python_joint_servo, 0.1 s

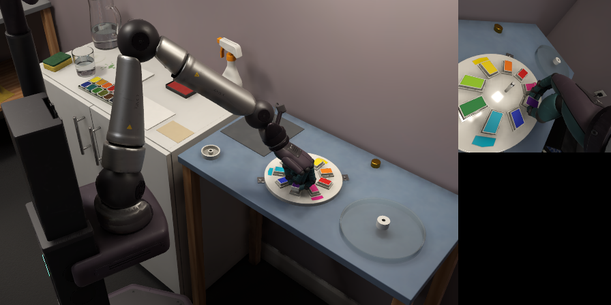R joints -41 29 -58 112 -2 24 47, 515 -120 42, 0 0 -100, 61 -79 0, 17, tips 15 30 124, 24 61 125, 6 62 125, -10 43 56, -22 42 51. Torso joints 529. Base. Camera -180 -966 1006, 39 68 -62, 87 -50 0
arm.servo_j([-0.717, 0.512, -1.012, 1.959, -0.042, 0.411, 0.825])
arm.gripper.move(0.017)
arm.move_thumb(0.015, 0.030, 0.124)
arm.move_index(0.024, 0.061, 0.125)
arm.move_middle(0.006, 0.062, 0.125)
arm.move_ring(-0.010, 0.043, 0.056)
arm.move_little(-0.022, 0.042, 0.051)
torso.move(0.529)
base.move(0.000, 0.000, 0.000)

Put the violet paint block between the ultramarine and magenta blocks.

arm.servo_j([-0.707, 0.536, -1.004, 1.956, -0.029, 0.405, 0.838])
arm.gripper.move(0.002)
arm.move_thumb(0.016, 0.046, 0.119)
arm.move_index(0.023, 0.053, 0.122)
arm.move_middle(0.006, 0.054, 0.122)
arm.move_little(-0.021, 0.041, 0.052)
